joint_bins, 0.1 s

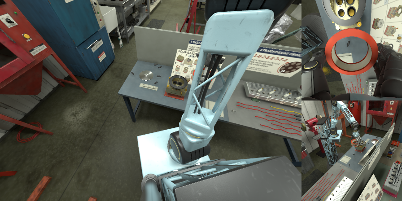R joints -5 14 -48 115 13 55 -10, 488 -321 1088, 1 -1 -100, 77 -64 2, 148, tips 0 -86 176, 30 77 178, 0 85 179, -30 79 178. Torso joints 476. Base. Camera 9 188 1615, 54 -12 -83, -22 -98 0

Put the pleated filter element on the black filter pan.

120 125 130 127 124 131 140 222 128 128 128 128 128 128 128 128 128 128 128 128 128 128 128 128
